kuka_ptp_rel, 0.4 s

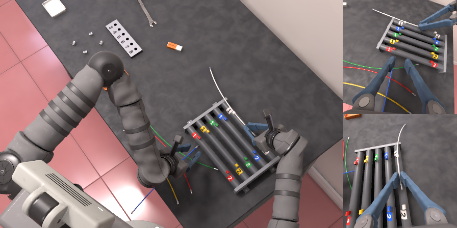R joints 46 36 -44 78 -119 81 -73, 642 -156 54, 21 64 -74, 95 -31 0, 2. L joints 105 -3 -129 124 -164 91 110, 444 -44 88, 67 -8 -74, -12 -99 0, 29. Camera 39 -349 1539, 30 28 -91, 58 -81 -6

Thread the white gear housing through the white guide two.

R: PTP_REL {A1 -1.08, A2 1.86, A3 1.06, A4 0.85, A5 0.92, A6 0.56, A7 -1.36}
R: GRIP(0.0)
